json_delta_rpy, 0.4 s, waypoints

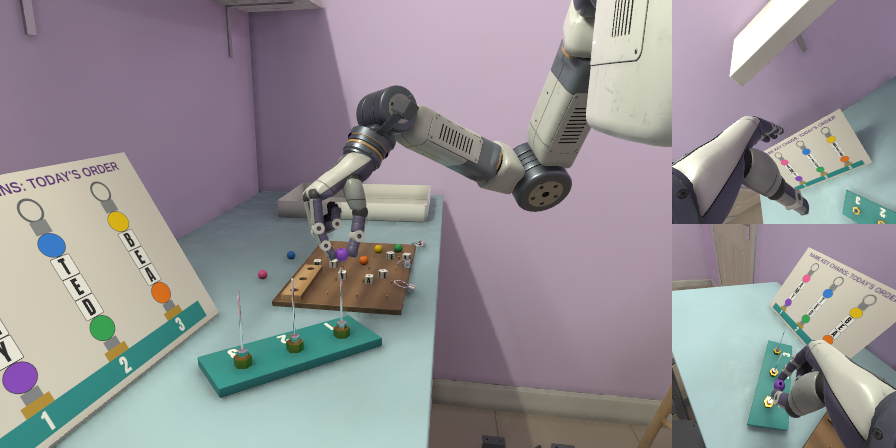R 421 -104 145, -18 30 -94, 86 50 0, 6, tips 16 31 124, 16 60 126, 7 44 66, -10 41 59, -21 41 53. L 625 -19 495, 0 0 -100, -100 0 0, 96, tips 15 12 123, 21 -106 124, 4 -106 125, -13 -107 122, -28 -104 102. Camera 281 565 364, 21 -94 -26, -98 -21 -2

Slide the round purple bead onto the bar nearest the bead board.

{"right": {"position": {"x": 2.2, "y": 1.5, "z": -34.7}, "rotation": {"roll": 0.5, "pitch": -0.1, "yaw": -0.5}, "grip": 0.00, "thumb": {"thumb_x": 0.6, "thumb_y": 4.4, "thumb_z": -1.1}, "index": {"index_x": 0.6, "index_y": -4.7, "index_z": -1.3}, "middle": {"middle_x": 0.0, "middle_y": 0.5, "middle_z": -0.3}, "ring": {"ring_x": -0.1, "ring_y": -0.1, "ring_z": 0.2}, "little": {"little_x": 0.5, "little_y": 0.0, "little_z": 0.0}}, "left": {"position": {"x": 0.2, "y": -0.2, "z": -0.3}}}
